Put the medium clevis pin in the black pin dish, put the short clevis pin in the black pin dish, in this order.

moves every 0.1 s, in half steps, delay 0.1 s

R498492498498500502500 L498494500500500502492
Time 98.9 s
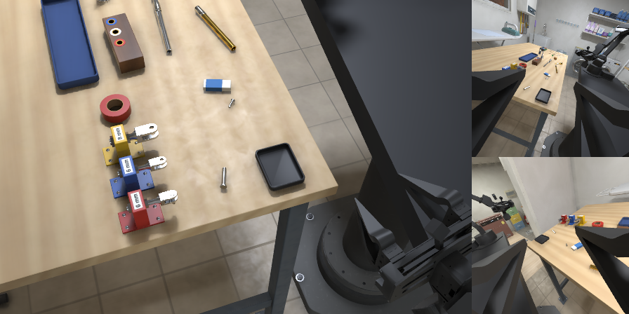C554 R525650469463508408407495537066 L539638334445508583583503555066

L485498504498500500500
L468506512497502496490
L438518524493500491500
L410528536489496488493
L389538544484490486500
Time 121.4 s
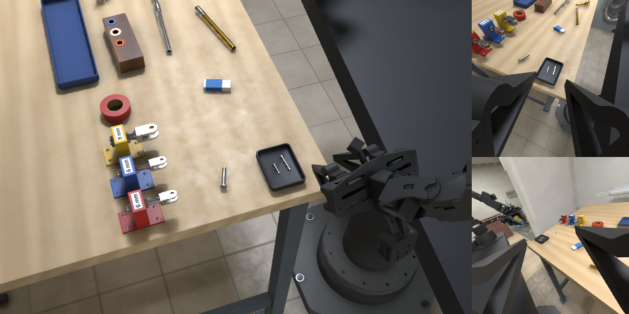C554 R525650469463508408407495537066 L531667363449559563582513555040

done
